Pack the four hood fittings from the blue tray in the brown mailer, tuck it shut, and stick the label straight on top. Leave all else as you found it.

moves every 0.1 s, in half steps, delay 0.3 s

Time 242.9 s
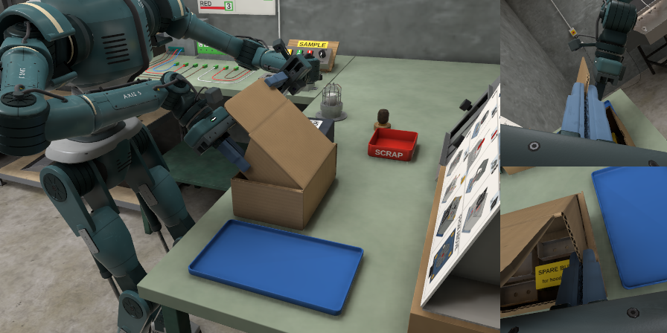C528 R494610454568567469456502410002e407565415 L505580501447488416440575528002e496591612

R501500502
R501502502 L501502502
R490496506
R464480514501498502500
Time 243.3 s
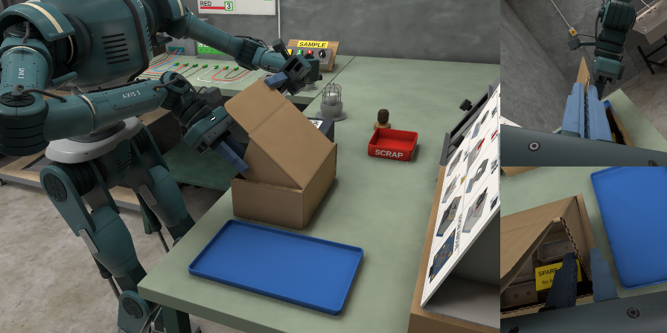C528 R494609454568567469456503410016e407565415 L504581501447489416440575528002e496591612

R447474501499486510540
R444482461494460525540
R453488433492440537540e382442478 L500504500498500497500
R468486435493436539540e414446489 L497508502493500485500
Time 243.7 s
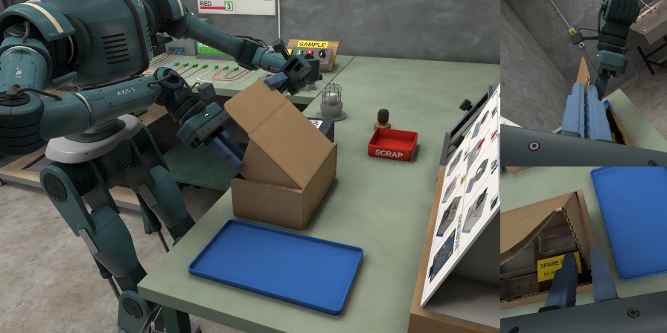C528 R487606455567569472460501409018e402563414 L504581501447488416439574528002e496591612

R484480449492436537540 L494514506487500475500
R508472470491432540540 L490522506480500459500
R531460489492426545540 L488530507472500442500
R544452504493422546540 L491538505468500431500
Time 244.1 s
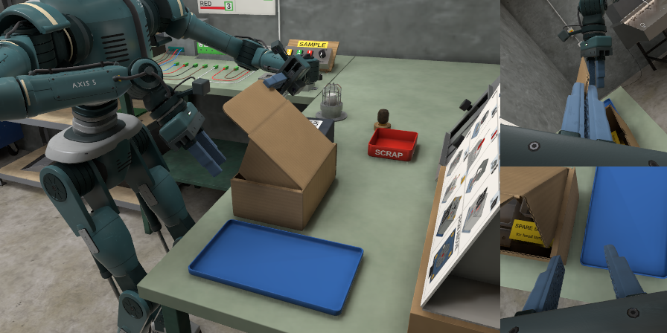C528 R480603442554584494505490401054e384552411 L503582501446490417448582524002e495592612

R546450507491422547538 L493542504465500426500
R547450509490422546500e636460544 L501544502463500422500
R548452511492424545500e636450563 L504542500464500421500
R549466527492438537500e623458573 L510538497466500425500
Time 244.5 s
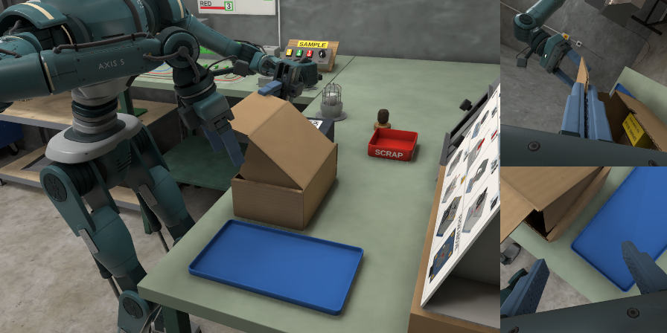C528 R488593441521597510559496420090e405546414 L501590502443498418492600504002e493596611

R549484547493454527500 L513536495467500429500
R544508569495474515500 L516530492471500436500
R542524585 L516524492474500445500
R540532590 L514516492480500456500
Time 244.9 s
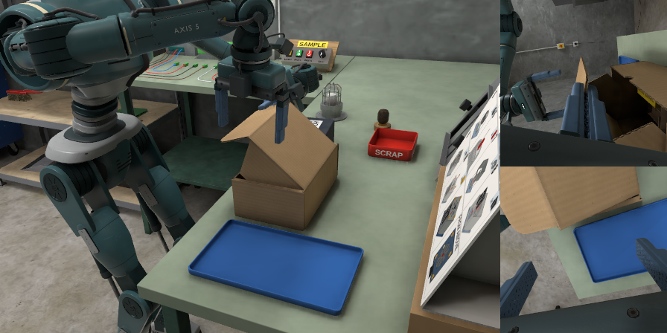C528 R499586447489599508588513455110e431538429 L503598502445508417544587479002e491600609

R537534590e545510548 L510510494485500467500
R529542576 L505506497491500482500
R517552555
R504560530 L500500500501500497500
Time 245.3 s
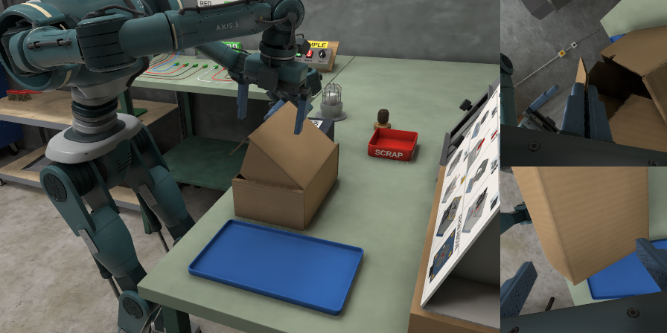C528 R507592466486599506590515458110e443541440 L506602500448513415569564467002e490601607

R497558511502500499490
R497536502
R498512501
hold
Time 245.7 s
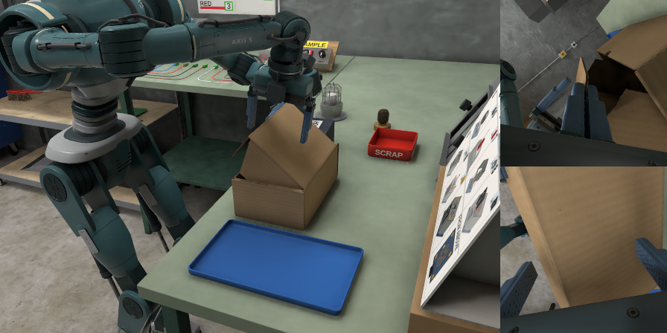C528 R509604474487599506590515458110e446546443 L506603500449513415571562467002e490602607

R497506499
hold
L499498498501500502511
R497506499500500500506
hold
L500502500502500499500
